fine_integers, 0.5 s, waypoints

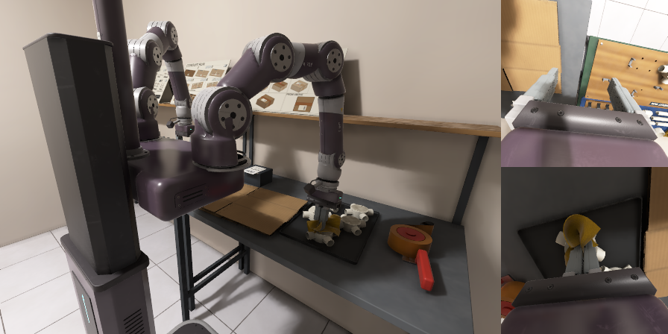R 373 -308 52, -13 0 -99, 1 100 0, 7. L 354 366 187, 0 0 -100, 0 100 0, 94. Base. Camera -288 -558 456, 74 61 -30, 64 -77 2
37284,-30787,5237,-92,-30089,3,672,35417,36629,18694,-1,-31398,40,9400,0,0,0

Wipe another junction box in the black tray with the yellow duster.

39324,-33067,4864,-119,-29985,-44,593,35454,36546,18725,-2,-31388,33,9400,9,-1,1
